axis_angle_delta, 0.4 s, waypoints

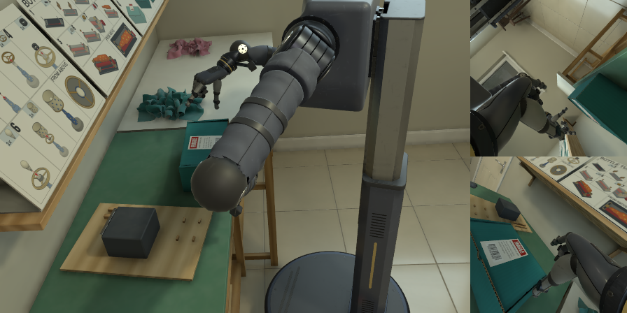R 481 -111 176, 25 36 -90, 52 73 44, 72, tips 15 -12 123, 15 105 124, 6 44 74, -10 41 66, -21 39 59. L 285 101 153, 76 -64 -11, 64 69 35, 71, tips 15 12 123, 15 -105 123, 6 -43 74, -10 -40 66, -22 -39 59. Base. Camera -121 1063 881, 32 -75 -58, -94 -33 -9

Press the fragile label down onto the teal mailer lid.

right position: 2.7 -5.4 0.8; rotation: 0.21 -0.16 -0.96 2.4; gripper: 7.2; thumb: 0.0 0.0 0.0; index: 0.0 0.0 0.0; middle: 0.0 0.0 0.0; ring: 0.0 0.0 0.0; little: 0.0 0.0 0.0
left position: 0.0 0.0 0.0; gripper: 7.1; thumb: 0.0 0.0 0.0; index: 0.0 -0.1 0.0; middle: 0.0 0.0 0.0; ring: 0.0 0.0 0.0; little: 0.0 0.0 0.0
base: 0.0 0.0 0.0
